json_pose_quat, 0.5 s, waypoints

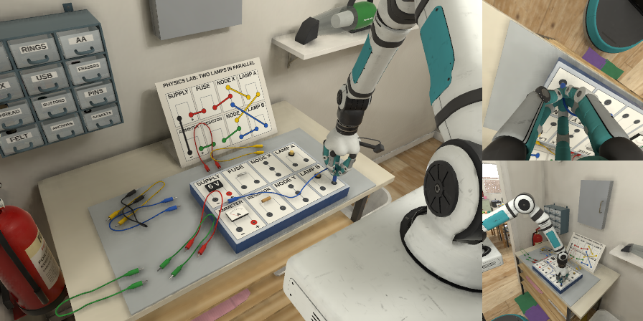R 504 -270 105, 0 0 -100, 37 93 0, 1, tips 0 -8 146, 8 -3 147, 5 8 147, -4 8 147, -8 -2 147. Base. Camera -42 413 811, 66 -41 -63, -52 -85 1
{"arm": {"position": [0.504, -0.270, 0.105], "rotation": [0.001, 0.189, 0.982, 0.001], "gripper": 0.001, "thumb": [0.000, -0.008, 0.146], "index": [0.008, -0.003, 0.147], "middle": [0.005, 0.008, 0.147], "ring": [-0.004, 0.008, 0.147], "little": [-0.008, -0.002, 0.147]}, "base": [0.000, 0.000, 0.000]}

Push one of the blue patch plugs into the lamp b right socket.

{"arm": {"position": [0.501, -0.270, 0.103], "rotation": [0.000, 0.189, 0.982, 0.000], "gripper": 0.000, "thumb": [0.000, 0.002, 0.140], "index": [-0.006, 0.002, 0.137], "middle": [-0.005, -0.005, 0.137], "ring": [0.001, -0.002, 0.141], "little": [0.004, 0.002, 0.140]}}
